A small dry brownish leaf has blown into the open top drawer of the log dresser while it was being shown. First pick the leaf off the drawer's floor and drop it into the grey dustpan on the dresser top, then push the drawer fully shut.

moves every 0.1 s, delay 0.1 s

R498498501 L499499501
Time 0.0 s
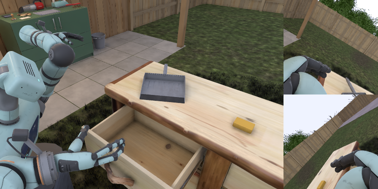C535 R475585330542506591590505458081t513490603i518589604m503590605e407631253 L416584487593526476478491403080t513510603i518411604m503411605e420575425

Lm500501500
Li498500500m500516499
Li496500500m500537488
Li496500500m501547468
Li497500500m502535463
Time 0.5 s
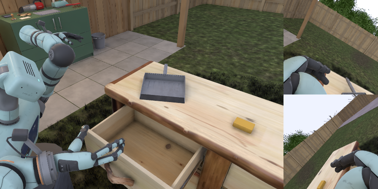C535 R475585330542506591590505458081t513490603i518589604m503590605e407631253 L416584487593526476478491403072t513510603i515411604m503439599e420575424

Lm501515473
hold
Lm500501495
Lm500500496
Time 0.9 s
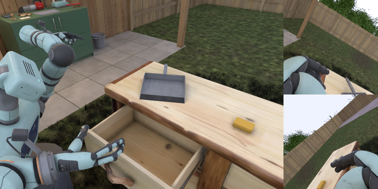C535 R475585330542506591590505458081t513490603i518589604m503590605e407631253 L416584487593526476478491403060t513510603i513411604m505463566e420575424

L505495503502500501500
L515488506505501504500
L523483507507501507500
L525481508508501508500e517517502
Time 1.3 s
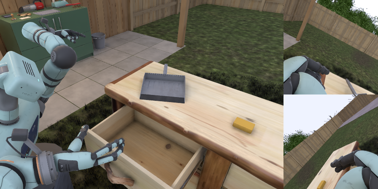C535 R475585330542506591590505458081t513490603i518589604m503590605e407631253 L421581488592532477477495403060t513511603i513411604m505463562e422577424

L524482508508501507500e516516505
L523483508508501506500e513513504
R498498501 L515487506505501503500e510509503
L505494502e505505501
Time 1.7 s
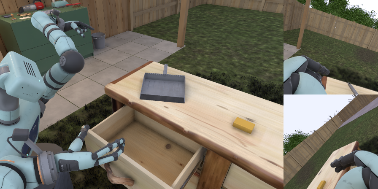C535 R475585330542506591590505458081t513490603i518589604m503590605e407631253 L432574491587545480476503403060t513511603i513411604m505463562e428583425

hold
hold
L499499502500500500500
hold
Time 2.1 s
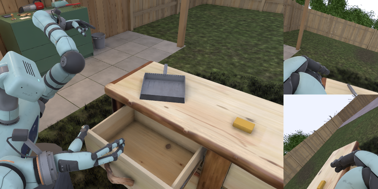C535 R475585330542506591590505458081t513490603i518589604m503590605e407631253 L432573491587545480476504403060t513511603i513411604m505463562e429584426

L498499501
L497497501502499499500
L495492503505497499500
L493485504509494499500e510510508
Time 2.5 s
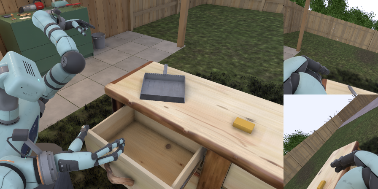C535 R475585330542506591591505458081t513490603i518589604m503590605e407631253 L432573492588545482477506403060t513511603i513411604m505463562e429584426

L491478503514491498500e515516513
L492472499519490498500e518520516
L494468492524489500500e520525519
L499464482529488502500e521530522
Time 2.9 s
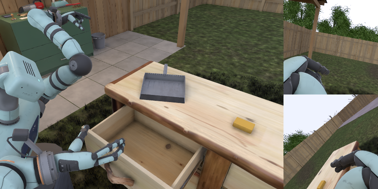C535 R475585330542506591590505458081t513490603i518589604m503590605e407631253 L429562492589545505491530405060t513511603i513411604m505463562e434589431

L509465469534489505500e521535524
L523470456538491510500e520540528
L539482446541494515500e518544530
L556500438543496521500e515549533
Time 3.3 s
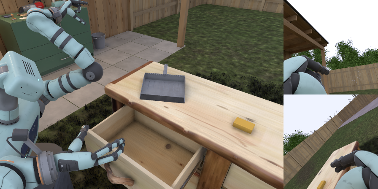C535 R475585330542506591590505458081t513490603i518589604m503590605e407631253 L436549477579542544497574433060t513511603i513411604m505463562e442602442

L570522433543499525500e511552534
L579547433540504528500e505550536
L582573438536510531500e499548538
L578597446529516533500e493544541
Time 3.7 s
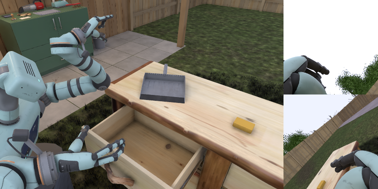C535 R475585330542506591590505458081t513490603i518589604m503590605e407631253 L467563449564535569463592488060t513511603i513411604m505463562e446623456

R498498501 L565619457520519535500e488539542
L546634472512518538500e484533541
L524637487504514540500e481526539
L503628500499508538500e480519534
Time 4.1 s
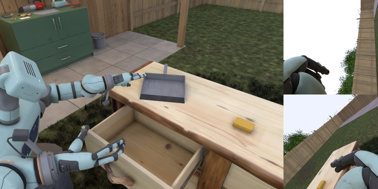C535 R475585330542506591591505458081t513490603i518589604m503590605e407631253 L493616433558549565423559524060t513511603i513411604m505463562e442640473

L489608508497503534500e482514527
L483581511497501527500e486510520
L484551509497499518500e491506513
L491524505498499510500e496503505
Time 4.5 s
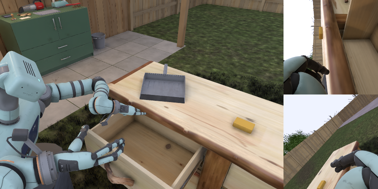C535 R475585330542506591591505458081t513490603i518589604m503590605e407631253 L488661436533571562406521527060t513511603i513411604m505463562e434647485

L496506501e499501501
hold
hold
hold
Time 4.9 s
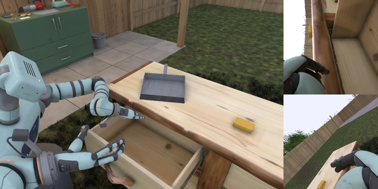C535 R475585330542506591591505458081t513490603i518589604m503590605e407631253 L487665436529574561405516526060t513511603i513411604m505463562e433647487

hold
hold
L498496501
hold
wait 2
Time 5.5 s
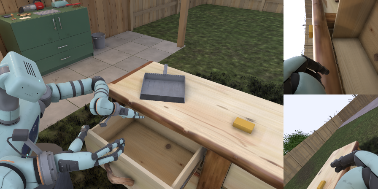C535 R475585330542506591590505458081t513490603i518589604m503590605e407631253 L487664437529574561405516526060t513511603i513411604m505463562e433647487

L504502497503499501500t500496501i500503501
L511506494505498503500t500491501i500509501
L517511492507497504500t500488501i500511501
L520515492508497505500t500487500i500513500
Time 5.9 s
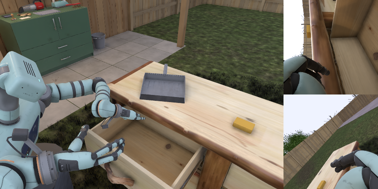C535 R475585330542506591590505458081t513490603i518589604m503590605e407631253 L489665435526572564404513525054t513506604i513415605m505463562e435648484

L522519495506499506500t500488500i500512500
L523522499504500506500t500488500i500513500
L523523502503501506500t500487500i500513500
L522524503500501505500t500489500i500510500
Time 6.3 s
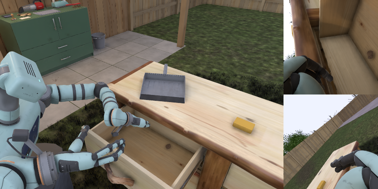C535 R475585330542506591590505458081t513490603i518589604m503590605e407631253 L499674433517567572403501523031t513491605i513432605m505463562e439650475

L521524504498500504500t500493499i500507499
L522524503496499503500t500502500i500501500
L522523503494499502500t500499500i500501500
L522523502492498501500t501492498i501508498
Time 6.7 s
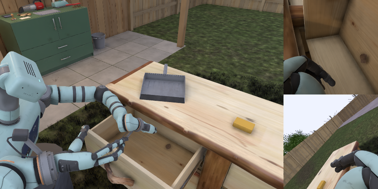C535 R475585330542506591590505458081t513490603i518589604m503590605e407631253 L510685435512569571403494522016t513482604i513441605m505463562e441653471

L522523503491497499500t502478494i503521493m500500497
L522523503491497499500t500499500i499500500m501500500e503504487
L522523503491496498500t500494499i500504499m500500499e503504486
L522523504491496497500t499510503i498488504m500500502e503506485
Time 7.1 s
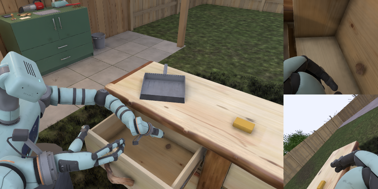C535 R475585330542506591590505458081t513490603i518589604m503590605e407631253 L520697435508577563402496518000t514469602i515454602m505463560e442656466

L520523506492496495500
L519521508493495494500
L516519508494496494500
L512517507495496494500
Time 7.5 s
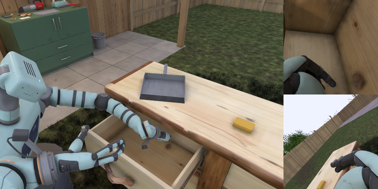C535 R475585330542506591590505458081t513490603i518589604m503590605e407631253 L529707437508584554401503510012t513478604i513442606m505463562e443659460

L508515506496497496500
L506513506496498498500
L503510504496499499500
L500507502497500500500
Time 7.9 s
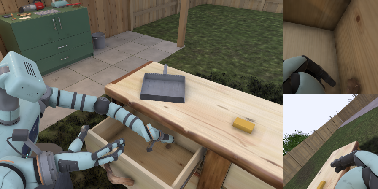C535 R475585330542506591590505458081t513490603i518589604m503590605e407631253 L534715440510586549400509505014t513479605i513442606m505463562e443661455

L499503501498500500500
hold
hold
hold
L497500501
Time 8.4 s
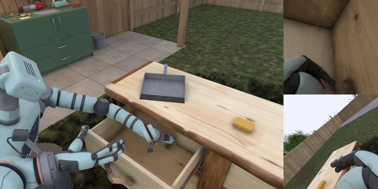C535 R475585330542506591590505458081t513490603i518589604m503590605e407631253 L535718440510588547400509504014t513479605i513442606m505463562e443662454

L497502500499499500500
L497502500
L497502500
L498503500
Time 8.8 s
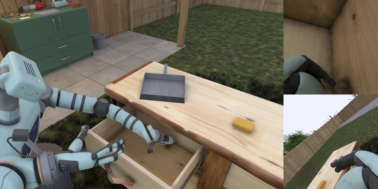C535 R475585330542506591590505458081t513490603i518589604m503590605e407631253 L534719440509588546400509503014t513479605i513442606m505463562e443663454

L498503500
L498503501
L498503501
L498502501
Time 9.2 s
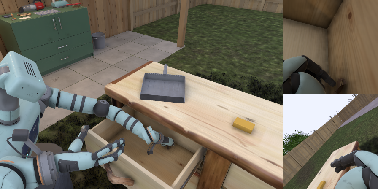C535 R475585330542506591590505458081t513490603i518589604m503590605e407631253 L534721440509588546400509503014t512479605i513442606m505463562e442664453

L498503501
L499498501t501501500
L499498502
hold
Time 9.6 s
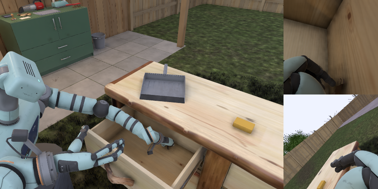C535 R475585330542506591591505458081t513490603i518589604m503590605e407631253 L534721440509588546400509503014t512479604i513442606m505463562e442664452

hold
Lt502501500
hold
Lt501498501i500504500
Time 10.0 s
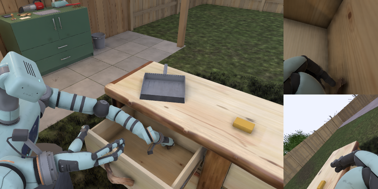C535 R475585330542506591591505458081t513490603i518589604m503590605e407631253 L534721440509588546400509503014t512479604i513442606m505463562e442664453

L498498501t501496501i500506500
Li500507499
Lt500494500i500507500
Lt500493500i500506500
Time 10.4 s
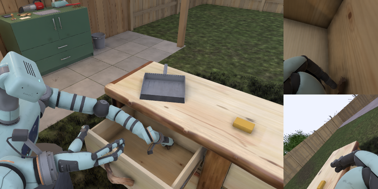C535 R475585330542506591591505458081t513490603i518589604m503590605e407631253 L534721440509588546400509503008t512477605i513448605m505463562e442664453

Lt500493499i500505500
Lt501497499i501503499
Lt501495498i501506498m500500499
Lm500500497
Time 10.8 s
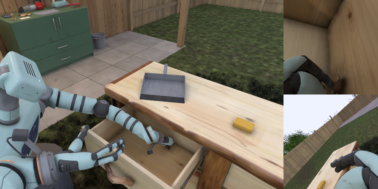C535 R475585330542506591590505458081t513490603i518589604m503590605e407631253 L534721440509588546400509503002t512472605i513451606m505463562e442664453

hold
Lm500500497
hold
hold
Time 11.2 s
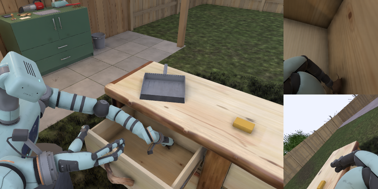C535 R475585330542506591590505458081t513490603i518589604m503590605e407631253 L534721440509588546400509503001t513472604i513452606m505463559e442664453

hold
hold
hold
hold
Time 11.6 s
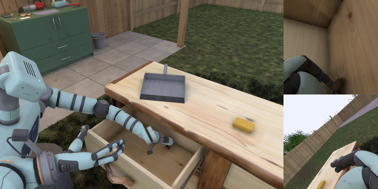C535 R475585330542506591590505458081t513490603i518589604m503590605e407631253 L534721440509588546400509503001t513472604i513452605m505463559e442664453

hold
hold
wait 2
L497499501
hold
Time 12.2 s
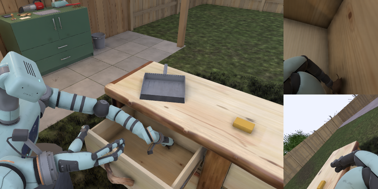C535 R475585330542506591590505458081t513490603i518589604m503590605e407631253 L534721440509588546400509503001t513471604i513453605m505463559e442664453

hold
hold
L498494501
L498489500
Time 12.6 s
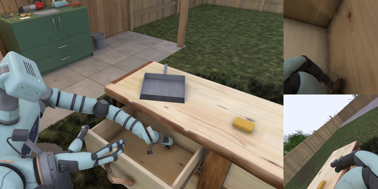C535 R475585330542506591591505458081t513490603i518589604m503590605e407631253 L534721440509588546400509503001t513472604i513453605m505463559e442664453

L496485498m500500499
L493481495
L488479490499500501500
L484480485498502502500t500499501i500501501m500500505
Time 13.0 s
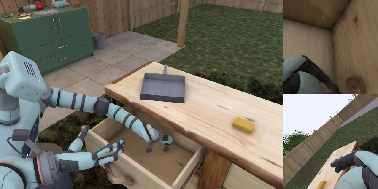C535 R475585330542506591591505458081t513490603i518589604m503590605e407631253 L533716439509588546400509503000t513468603i514457604m505463558e442663457

L488488489
Lt499498501i500502500
L499498500t499496500m500500501
L499498501t500498500i500499500
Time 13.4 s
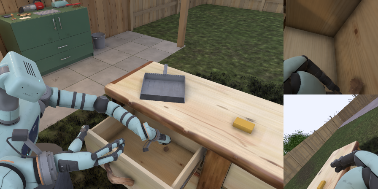C535 R475585330542506591591505458081t513490603i518589604m503590605e407631253 L529711434509589544400507505000t513468605i514457605m505463562e442662460

L498501502500501500500t500506500i499491500
L497505504500503499500t500512500i499486500
L498506505500505499500
L499506503499505499500
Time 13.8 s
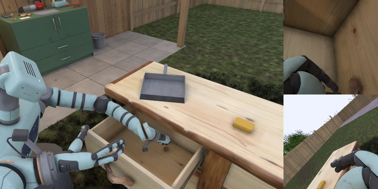C535 R475585330542506591591505458081t513490603i518589604m503590605e407631253 L528712435510589544401508507002t512472605i513450605m505463562e441663461

L499506501499504499500
L500505499500503499500
L500504498500502500500
L500503498
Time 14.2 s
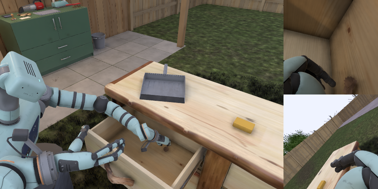C535 R475585330542506591590505458081t513490603i518589604m503590605e407631253 L529715435514589543401509513013t512478605i513443605m505463562e440664463

hold
L499499501
hold
hold
hold
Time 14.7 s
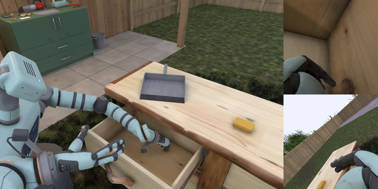C535 R475585330542506591591505458081t513490603i518589604m503590605e407631253 L529717434514589543401508514013t512479605i513443605m505463562e440664462

L499500501
L499502500
L498502500
L498502500501500499500
L498503500
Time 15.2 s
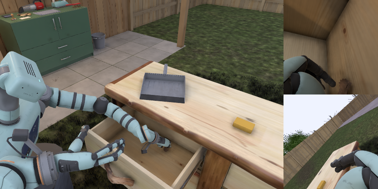C535 R475585330542506591590505458081t513490603i518589604m503590605e407631253 L529718434514589543401508514013t512479605i513443605m505463562e440665461

L498504500
L499504501
L499504501
L499503501
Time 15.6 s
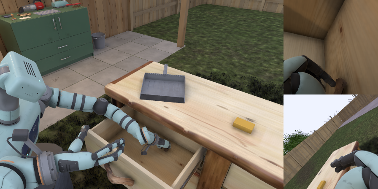C535 R475585330542506591590505458081t513490603i518589604m503590605e407631253 L529720434514589544401509514013t512479605i513443605m505463562e440666460

L498501500
L498501501t501501500
L499502501
L499498501
